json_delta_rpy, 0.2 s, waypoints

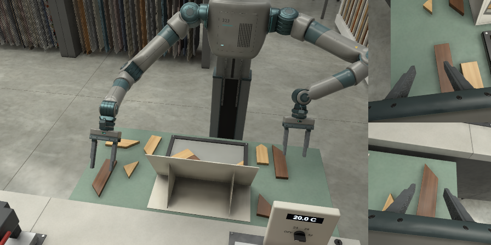R 783 -524 904, 61 -2 -79, -2 -100 0, 76. L 566 317 923, 47 1 -88, 4 -100 0, 76. Base. Camera 1749 7 1953, -78 -13 -61, -17 99 0

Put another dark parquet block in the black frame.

{"right": {"position": {"x": -3.4, "y": 1.1, "z": -34.0}, "rotation": {"roll": 0.2, "pitch": -0.4, "yaw": -0.1}}, "left": {"position": {"x": -0.4, "y": 0.8, "z": 0.8}}, "base": {"forward": -0.4, "left": -0.7, "turn_left": -0.1}}
